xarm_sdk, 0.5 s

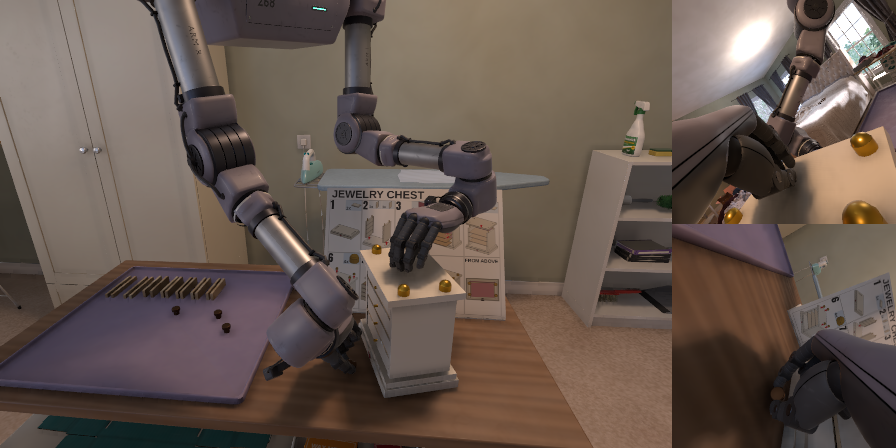R 302 -87 838, 23 47 -85, -80 59 11, 4, tips 14 32 124, 22 60 125, 5 44 66, -12 41 58, -27 38 53. L 347 1 1029, -3 -58 -81, 5 81 -58, 0, tips 16 -41 124, 21 -56 125, 5 -56 125, -12 -56 122, -30 -58 110. Base. Camera 716 -491 1329, -69 63 -35, 68 73 -2
right.set_servo_cartesian([301.9, -87.1, 837.9, 172.8, 30.6, -129.9])
right.set_gripper_position(39)
right.move_thumb(14.3, 32.4, 123.7)
right.move_index(21.6, 59.9, 124.8)
right.move_middle(5.0, 43.7, 66.3)
right.move_ring(-11.5, 40.8, 58.3)
right.move_little(-27.2, 37.9, 52.8)
left.set_servo_cartesian([346.6, 1.4, 1029.1, -144.3, 0.1, 176.5])
left.set_gripper_position(0)
left.move_thumb(15.7, -40.9, 123.7)
left.move_index(21.2, -56.1, 125.2)
left.move_middle(5.0, -55.7, 124.8)
left.move_ring(-11.5, -55.9, 121.9)
left.move_little(-30.3, -57.6, 109.7)
base.move(0.0, 0.0, 0.0)

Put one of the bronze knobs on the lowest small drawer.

right.set_servo_cartesian([293.5, -93.2, 851.6, 175.7, 19.1, -141.6])
right.set_gripper_position(0)
right.move_thumb(16.2, 40.8, 121.3)
right.move_index(20.7, 51.7, 121.6)
right.move_middle(5.0, 44.7, 63.1)
right.move_ring(-11.5, 41.8, 56.2)
right.move_little(-27.2, 38.8, 51.8)
left.set_servo_cartesian([345.4, 2.4, 1020.3, -144.9, 0.0, 176.6])
left.set_gripper_position(293)
left.move_thumb(8.6, -7.9, 126.5)
left.move_index(21.1, -56.2, 124.8)
left.move_middle(5.0, -55.9, 124.9)
left.move_ring(-11.1, -55.9, 121.9)
left.move_little(-30.3, -57.5, 109.7)
